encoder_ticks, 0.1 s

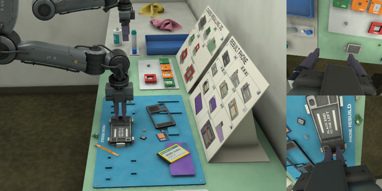R joints -19 2 -4 102 -5 -83 99, 310 -221 32, 0 0 -100, -100 -1 0, 14. L joints -15 -3 14 117 11 -101 -28, 330 335 146, 2 -2 -100, -4 -100 2, 94. Torso joints 609. Base. Camera 358 -1350 706, 3 88 -47, 100 -3 -1
1829,2074,1997,3211,1993,1106,3179,14,1877,2012,2210,3380,2175,900,1732,94,609,0,0,2048

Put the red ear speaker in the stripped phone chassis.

1829,2075,1996,3207,1993,1109,3179,13,1877,2012,2210,3380,2175,900,1732,94,609,0,0,2048
